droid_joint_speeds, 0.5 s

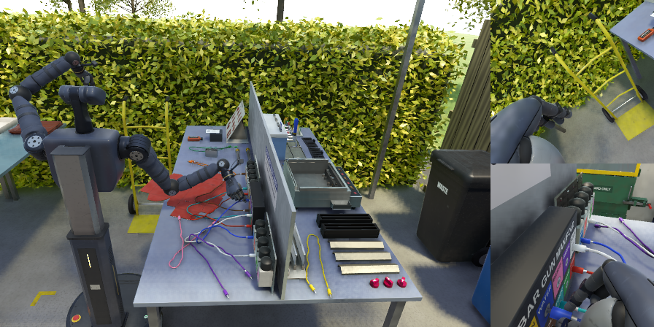R joints 21 18 76 96 -59 -88 100, 106 -747 126, -3 -57 -82, -100 5 0, 1, tips 16 35 124, 16 58 126, 7 46 63, -10 43 56, -22 42 51. L joints 129 33 -82 85 91 -99 52, 529 143 589, 0 0 -100, -100 0 0, 96, tips 15 12 123, 21 -106 124, 4 -106 125, -13 -107 122, -28 -104 102. Torso joints 760. Base. Camera -1353 -631 1081, 89 -7 -45, -6 -100 4

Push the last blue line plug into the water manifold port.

[0.00, 0.00, 0.00, 0.00, 0.00, 0.00, 0.02, 0.93, -0.001, -0.013, 0.002, -0.003, 0.015, 0.001, 0.000, 0.000, 0.000, 0.000, 0.000, 0.000, 0.000, 0.000, 0.000, 0.00, 0.00, 0.00, 0.00, 0.00, 0.00, 0.00, 0.00, 0.000, 0.000, 0.000, 0.000, 0.000, 0.000, 0.000, 0.000, 0.000, 0.000, 0.000, 0.000, 0.000, 0.000, 0.000, 0.000, 0.000, 0.000, 0.000]
